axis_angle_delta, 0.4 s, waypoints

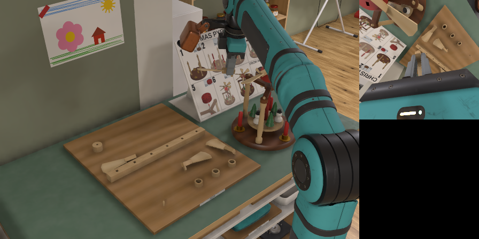R 448 -418 294, 14 -11 -98, -54 82 -17, 12. Camera -6 620 848, 43 -72 -55, -86 -52 0

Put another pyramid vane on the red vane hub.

position: -4.2 -13.2 1.6; rotation: 0.22 0.18 -0.96 21.3; gripper: 0.0
